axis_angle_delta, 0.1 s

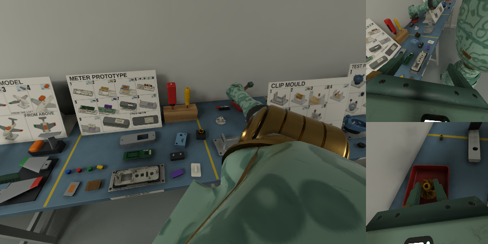R 202 -897 32, -20 -72 -66, -96 27 0, 32. L 382 53 279, -29 -84 -46, -81 47 -35, 110. Base. Camera 102 -68 552, 42 -59 -69, -82 -58 0

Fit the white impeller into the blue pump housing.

right position: 0.0 0.1 1.2; rotation: 0.02 0.04 1.00 0.5
left position: 0.0 0.0 0.0
base: 0.0 0.0 0.0
